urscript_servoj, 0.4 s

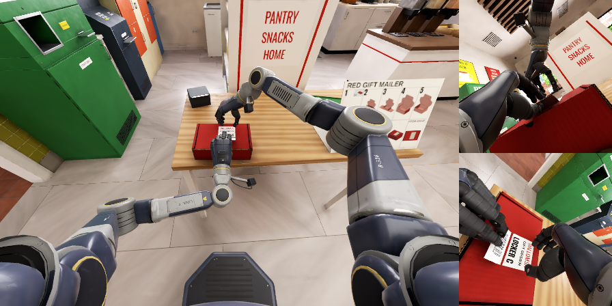R joints 11 90 -88 45 114 -62 -53, 644 5 911, 11 -1 -99, 20 98 1, 41, tips 15 18 124, 21 75 125, 4 75 125, -12 76 122, -28 78 109. L joints 27 42 -102 94 -65 -77 99, 555 11 900, 92 0 -39, -39 0 -92, 5, tips 15 -37 125, 24 -57 126, 7 -56 125, -10 -40 66, -21 -39 60. Torso joints 490. Base. Head 0 50. Camera 112 0 1347, 64 0 -77, 0 -100 0
servoj([0.1979, 1.5752, -1.5373, 0.7769, 1.9854, -1.0785, -0.9277]) # right
rq_move(145) # right
set_thumb([0.015, 0.018, 0.124]) # right
set_index([0.021, 0.075, 0.125]) # right
set_middle([0.004, 0.075, 0.125]) # right
set_ring([-0.012, 0.076, 0.122]) # right
set_little([-0.028, 0.078, 0.109]) # right
servoj([0.4689, 0.7311, -1.7863, 1.6402, -1.1336, -1.3407, 1.7310]) # left
rq_move(243) # left
set_thumb([0.015, -0.037, 0.125]) # left
set_index([0.024, -0.057, 0.126]) # left
set_middle([0.007, -0.056, 0.125]) # left
set_ring([-0.010, -0.040, 0.066]) # left
set_little([-0.021, -0.039, 0.060]) # left
set_torso([0.490])
set_base([0.000, 0.000, 0.0000])
set_head([-0.0018, 0.8716])

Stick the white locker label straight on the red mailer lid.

servoj([0.1997, 1.5444, -1.5614, 0.8197, 1.9684, -1.0205, -0.9026]) # right
set_ring([-0.013, 0.076, 0.122]) # right
set_little([-0.027, 0.078, 0.109]) # right
servoj([0.4692, 0.7339, -1.7820, 1.6483, -1.1283, -1.3400, 1.7218]) # left
set_thumb([0.015, -0.037, 0.124]) # left
set_middle([0.006, -0.056, 0.125]) # left
set_torso([0.487])
set_head([-0.0038, 0.8712])
